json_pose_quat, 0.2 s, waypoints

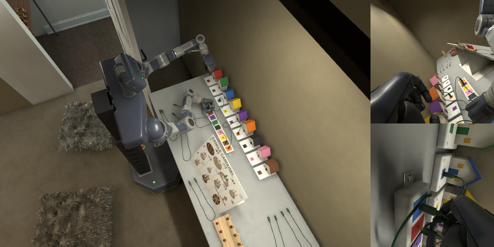R 539 12 49, 16 -81 -56, 95 28 -14, 1, tips 17 34 107, 19 56 109, 7 45 63, -10 43 56, -22 41 51. L 579 188 282, 0 -50 -87, -1 87 -50, 12, tips 18 -28 106, 18 -65 107, 7 -44 75, -10 -41 66, -21 -39 59. Base. Camera 79 -742 1607, 14 43 -89, 93 -37 -3
{"right": {"position": [0.539, 0.012, 0.049], "rotation": [0.336, 0.502, 0.726, -0.328], "gripper": 0.001, "thumb": [0.017, 0.034, 0.107], "index": [0.019, 0.056, 0.109], "middle": [0.007, 0.045, 0.063], "ring": [-0.010, 0.043, 0.056], "little": [-0.022, 0.041, 0.051]}, "left": {"position": [0.579, 0.188, 0.282], "rotation": [0.000, 0.006, -0.966, 0.260], "gripper": 0.012, "thumb": [0.018, -0.028, 0.106], "index": [0.018, -0.065, 0.107], "middle": [0.007, -0.044, 0.075], "ring": [-0.010, -0.041, 0.066], "little": [-0.021, -0.039, 0.059]}, "base": [0.000, 0.000, 0.000]}

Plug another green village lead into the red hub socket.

{"right": {"position": [0.540, 0.011, 0.046], "gripper": 0.000, "thumb": [0.018, 0.040, 0.104], "index": [0.019, 0.049, 0.105], "ring": [-0.011, 0.043, 0.056], "little": [-0.021, 0.042, 0.052]}, "left": {"position": [0.580, 0.188, 0.282], "thumb": [0.018, -0.027, 0.106], "middle": [0.007, -0.044, 0.074], "ring": [-0.011, -0.040, 0.066], "little": [-0.022, -0.039, 0.060]}}
